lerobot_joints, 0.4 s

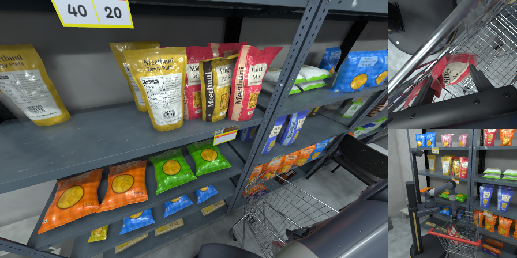R joints 52 68 98 -1 22 -152, 272 -276 703, -9 11 -99, 98 18 -7, 67. Torso joints 541. Base. Head 13 38. Camera 25 172 1580, 77 18 -61, 23 -97 0
{"j1.pos": 52.3, "j2.pos": 68.5, "j3.pos": 97.8, "j4.pos": -0.7, "j5.pos": 21.7, "j6.pos": -151.7, "grip.pos": 60, "t1.pos": 541.3, "forward.pos": 0.0, "left.pos": 0.0, "turn_left.pos": 0.0, "pan.pos": 13.5, "tilt.pos": 37.6}

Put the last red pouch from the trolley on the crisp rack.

{"j1.pos": 52.7, "j2.pos": 68.8, "j3.pos": 96.4, "j4.pos": 0.3, "j5.pos": 23.0, "j6.pos": -145.7, "grip.pos": 60, "t1.pos": 541.2, "forward.pos": 0.0, "left.pos": 0.0, "turn_left.pos": 0.0, "pan.pos": 13.3, "tilt.pos": 37.6}
